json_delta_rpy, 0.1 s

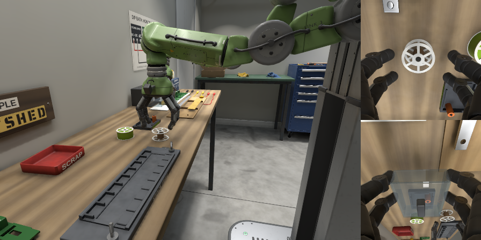R 567 -118 76, 1 34 -94, -100 3 0, 67, tips 18 -42 146, 18 41 146, -18 41 146, -18 -42 146. L 483 143 54, 1 0 -100, 100 -3 1, 73, tips 19 44 147, 18 -44 147, -18 -43 146, -18 43 146. Base. Camera 265 746 267, 22 -93 -31, -97 -23 -1

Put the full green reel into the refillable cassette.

{"right": {"grip": 0.41}, "left": {"position": {"x": 17.8, "y": 2.4, "z": 6.3}, "rotation": {"roll": -0.4, "pitch": 0.1, "yaw": 1.3}, "grip": 0.67}}
